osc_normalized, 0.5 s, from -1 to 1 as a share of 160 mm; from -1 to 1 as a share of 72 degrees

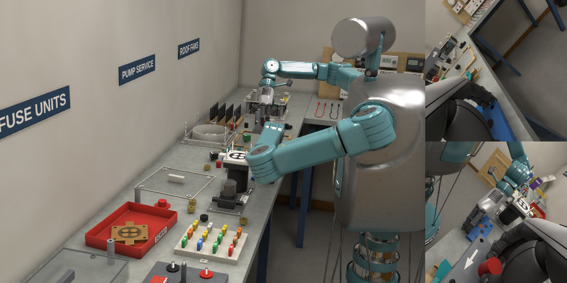R 446 -350 154, -1 0 -100, 1 100 0, 19, tips 15 30 124, 23 64 125, 6 64 125. L 375 -152 15, 7 -1 -100, 0 100 -1, 96, tips 14 10 124, 21 -101 125, 4 -101 125. Base. Camera 184 1537 699, 23 -92 -32, -97 -26 4

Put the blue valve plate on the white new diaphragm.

[0.000, 0.000, 0.000, 0.000, 0.000, 0.000, 0.92, -0.006, -0.003, 0.000, 0.000, 0.000, 0.000, 0.000, 0.000, 0.000, 0.000, 0.001, -0.009, 0.000, 0.000, 0.000, -1.00, 0.005, 0.187, -0.028, 0.000, -0.134, -0.022, 0.001, -0.078, -0.001, 0.000, 0.000, 0.000]
